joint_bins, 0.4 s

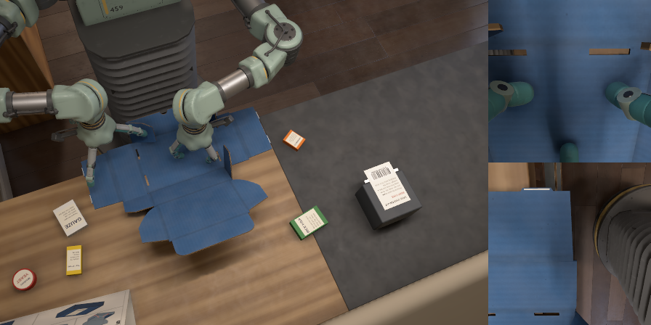R joints 98 44 -97 121 -120 107 74, 417 -193 884, 0 -4 -100, -86 51 -2, 142, tips 0 -109 127, 94 54 130, -94 54 130. L joints 88 17 -88 93 -128 111 69, 496 35 857, 0 0 -100, 87 49 0, 69, tips 0 43 147, 37 -21 146, -36 -21 146. Torso joints 276. Base. Camera 1010 -113 2024, -34 20 -92, 37 93 6

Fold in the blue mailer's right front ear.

149 128 112 86 135 134 81 255 128 128 128 128 128 128 128 128 128 128 128 128 128 128 128 128 126 128 127 128 128 128 128 127 127 128 128 128 128 128
